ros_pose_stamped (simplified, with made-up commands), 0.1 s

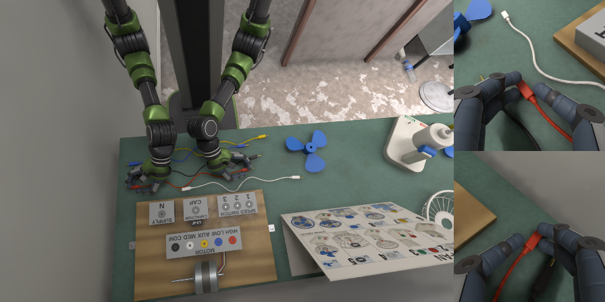R 553 -255 18, 32 -74 -59, -72 -60 36, 15, tips 0 -15 144, 12 18 147, -12 18 147. L 536 126 18, 25 77 -59, 77 -53 -36, 14, tips 0 14 143, 12 -18 146, -12 -18 147. Base. Camera 718 -8 776, -33 10 -94, 13 99 6
right_pose: {position: {x: 0.5531, y: -0.2552, z: 0.0185}, orientation: {x: 0.838, y: -0.305, z: 0.310, w: 0.330}}
right_gripper: {position: 0.0154}
right_thumb: {thumb_x: 0.0000, thumb_y: -0.0149, thumb_z: 0.1439}
right_index: {index_x: 0.0115, index_y: 0.0176, index_z: 0.1465}
right_middle: {middle_x: -0.0115, middle_y: 0.0177, middle_z: 0.1465}
left_pose: {position: {x: 0.5358, y: 0.1261, z: 0.0177}, orientation: {x: -0.824, y: -0.343, z: -0.294, w: 0.342}}
left_gripper: {position: 0.0144}
left_thumb: {thumb_x: 0.0000, thumb_y: 0.0136, thumb_z: 0.1435}
left_index: {index_x: 0.0115, index_y: -0.0177, index_z: 0.1464}
left_middle: {middle_x: -0.0115, middle_y: -0.0181, middle_z: 0.1468}
base: {forward: 0.0000, left: 0.0000, turn_left: 0.000}

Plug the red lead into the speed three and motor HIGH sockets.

right_pose: {position: {x: 0.5498, y: -0.2561, z: 0.0096}, orientation: {x: 0.841, y: -0.303, z: 0.300, w: 0.332}}
right_gripper: {position: 0.0094}
right_thumb: {thumb_x: 0.0000, thumb_y: -0.0139, thumb_z: 0.1453}
right_index: {index_x: 0.0115, index_y: 0.0126, index_z: 0.1465}
right_middle: {middle_x: -0.0115, middle_y: 0.0127, middle_z: 0.1465}
left_pose: {position: {x: 0.5316, y: 0.1269, z: 0.0081}, orientation: {x: -0.827, y: -0.342, z: -0.284, w: 0.344}}
left_gripper: {position: 0.0092}
left_thumb: {thumb_x: 0.0000, thumb_y: 0.0130, thumb_z: 0.1451}
left_index: {index_x: 0.0115, index_y: -0.0137, index_z: 0.1464}
left_middle: {middle_x: -0.0115, middle_y: -0.0130, middle_z: 0.1468}
base: {forward: -0.0003, left: 0.0000, turn_left: 0.000}
